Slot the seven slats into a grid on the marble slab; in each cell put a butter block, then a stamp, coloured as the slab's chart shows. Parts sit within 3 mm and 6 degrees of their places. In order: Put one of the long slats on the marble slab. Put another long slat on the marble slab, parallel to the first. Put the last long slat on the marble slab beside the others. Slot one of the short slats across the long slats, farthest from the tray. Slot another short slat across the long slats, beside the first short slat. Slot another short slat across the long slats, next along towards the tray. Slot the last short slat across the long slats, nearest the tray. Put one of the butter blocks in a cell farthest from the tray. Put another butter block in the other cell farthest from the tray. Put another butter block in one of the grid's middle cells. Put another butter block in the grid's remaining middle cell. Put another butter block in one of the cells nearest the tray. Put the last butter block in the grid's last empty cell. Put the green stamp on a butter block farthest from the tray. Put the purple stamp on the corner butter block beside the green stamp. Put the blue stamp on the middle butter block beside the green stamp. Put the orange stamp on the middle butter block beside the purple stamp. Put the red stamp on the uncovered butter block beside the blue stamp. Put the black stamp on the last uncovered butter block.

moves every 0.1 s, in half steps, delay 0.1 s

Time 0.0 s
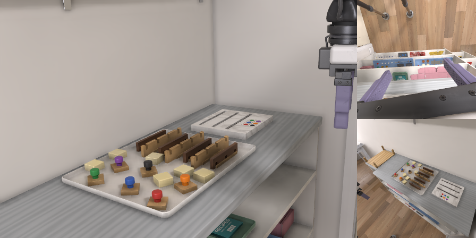C517 R572554408500600501456501410110e631518344

hold
B504501499
B514503497
B529505493
B543508490
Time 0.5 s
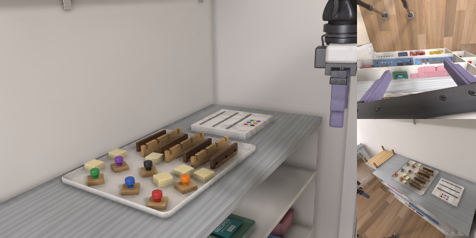C517 R569553410500600501456501410110e628518345

B553510488
B559511486
B561511486
B560511486
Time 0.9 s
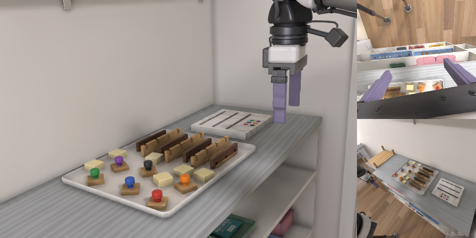C517 R547554421500600501452501412110e606518353

B554510487
B545509489
B533507492
B519504496
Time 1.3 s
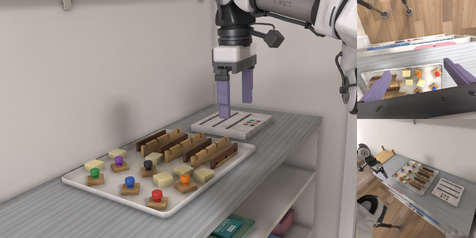C517 R526554433501600501449501414110e582518363

hold
hold
hold
hold
